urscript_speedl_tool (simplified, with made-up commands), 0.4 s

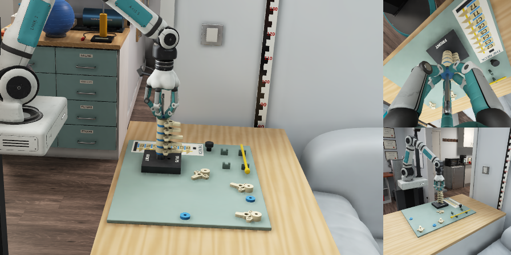R -64 599 1734, -1 100 0, 100 1 1, 24, tips 0 -18 147, 18 -6 147, 12 17 147, -13 17 146, -19 -6 147. Base. Camera 802, 2 35 94, 100 -6 0

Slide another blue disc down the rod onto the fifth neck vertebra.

speedl(in_tool([0.000, -0.002, 0.011, 0.00, 0.00, 0.00]), a=5)
rq_move(240)
set_thumb([0.000, 0.000, 0.000])
set_index([0.000, 0.000, 0.000])
set_middle([0.000, 0.000, 0.000])
set_ring([0.000, 0.000, 0.000])
set_little([0.000, 0.000, 0.000])
set_base([0.000, 0.000, 0.000])
